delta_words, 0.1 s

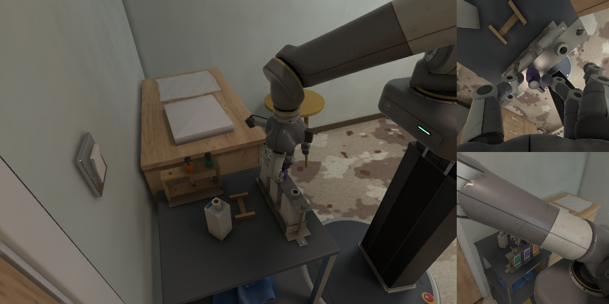R 117 462 495, 4 100 6, 52 -7 85, 35, tips 0 -30 176, 30 104 173, 0 28 178, -30 100 173. Base. Camera 1461, -4 62 78, 100 7 0

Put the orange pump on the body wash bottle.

R up 1 away 1 open 3t500498500i500518487m500501500r500519488
